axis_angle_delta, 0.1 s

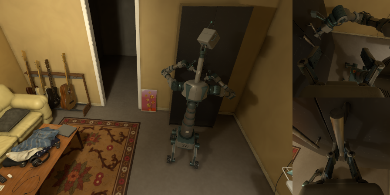R 540 -176 586, 74 34 -59, 42 -91 0, 11. L 303 -17 795, 24 -82 -52, -97 -25 -4, 96. Base. Camera -1646 200 1660, 80 19 -57, 23 -97 0

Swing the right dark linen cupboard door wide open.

right position: -1.7 -0.4 0.2; rotation: 0.05 -0.14 0.99 3.0; gripper: 0.0
left position: 0.0 0.0 0.0; rotation: -0.96 -0.27 0.05 0.1
base: 0.0 0.0 0.0
